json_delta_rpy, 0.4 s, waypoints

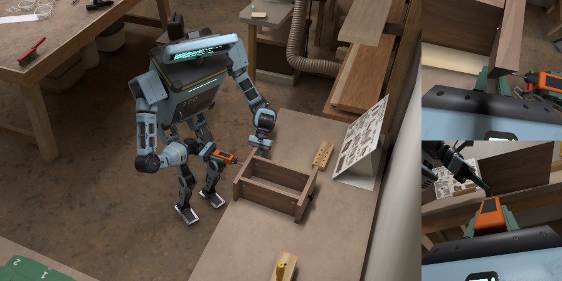R 360 -26 788, 91 42 4, 42 -91 0, 42. L 506 61 823, 29 -54 -79, -89 -46 -1, 18. Base. Camera 1604 -898 2312, -62 40 -68, 58 81 -5

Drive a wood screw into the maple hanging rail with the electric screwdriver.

{"right": {"position": {"x": 7.0, "y": 1.5, "z": 1.5}, "rotation": {"roll": 0.6, "pitch": 1.3, "yaw": 0.0}, "grip": 0.29}, "left": {"position": {"x": -5.1, "y": -2.2, "z": -1.0}, "rotation": {"roll": 0.0, "pitch": 0.0, "yaw": -0.5}, "grip": 0.00}}
